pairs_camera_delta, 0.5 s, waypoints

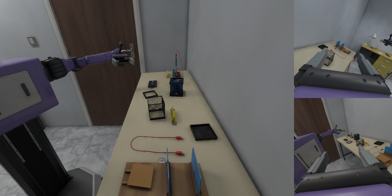R -424 51 288, 47 -39 79, 88 18 -43, 94. L -128 -203 807, 39 46 -80, -92 15 -36, 94. Base. Camera 444, -9 -88 -47

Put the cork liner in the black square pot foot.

R: position x=+4 y=+3 z=-3 rotation rx=+0.2 ry=-0.1 rz=+0.2 | L: position x=+5 y=+3 z=-3 rotation rx=+0.2 ry=-0.1 rz=+0.3 | base forward=+98 left=-10 turn_left=-11.9
